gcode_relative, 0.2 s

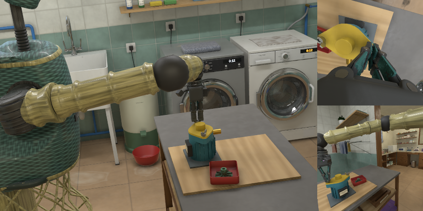R 663 215 175, 0 0 -100, -8 100 0, 3. Camera 630 -1585 934, -7 93 -36, 100 4 -9

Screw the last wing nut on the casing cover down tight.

G91 G1 X0.1 Y-0.3 Z-0.1 A0.0 B0.0 C-21.6 S0.0
